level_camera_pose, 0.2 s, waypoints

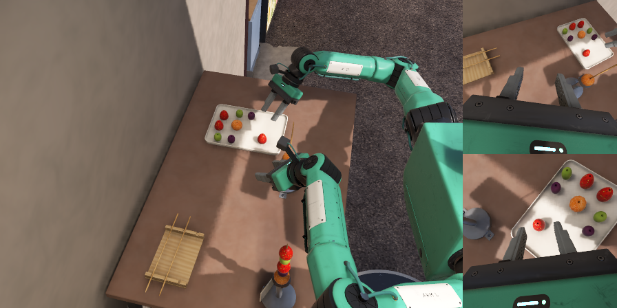R 132 1109 1167, -50 79 -34, -55 1 84, 46. L 99 969 799, -50 65 57, 75 0 66, 53. Base. Camera 1228, 0 75 66, 100 0 0
R533777542450579466445501584046 L525742450450565557575500566053 B500500500

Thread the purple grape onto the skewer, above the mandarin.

R519788564445581479465500594043 L525742450449564558575500566053 B500501500
